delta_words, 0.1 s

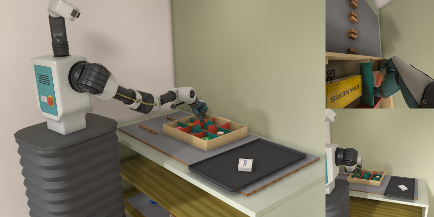R 192 646 1873, 48 87 -7, 13 0 99, 37, tips 15 11 124, 15 83 126, 7 43 71, -10 41 61, -22 40 55. Base. Camera 689, -2 29 96, 100 6 0

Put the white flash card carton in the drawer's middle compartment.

R up 3 tipaway 0 close 1t500500500i500501500m500500503r500500503l501499503 B500500500
